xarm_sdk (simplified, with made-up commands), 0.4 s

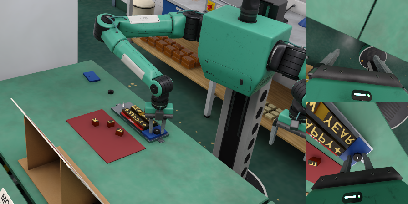R 469 -103 35, 0 1 -100, -68 74 1, 36. L 467 424 233, 0 0 -100, 0 -100 0, 110. Base. Camera 1672 721 1055, -70 -50 -52, -62 78 9
right.set_servo_cartesian([469.3, -103.5, 35.3, 179.6, 0.2, -137.5])
right.set_gripper_position(279)
left.set_servo_cartesian([467.4, 424.0, 232.7, 179.9, 0.1, 0.1])
left.set_gripper_position(850)
base.move(0.0, 0.0, 0.0)

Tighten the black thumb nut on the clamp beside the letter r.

right.set_servo_cartesian([469.0, -103.7, 35.1, 179.4, 0.1, -130.7])
right.set_gripper_position(1)
left.set_servo_cartesian([467.5, 424.3, 232.9, 179.9, 0.2, 0.1])
base.move(0.1, 0.1, 0.0)
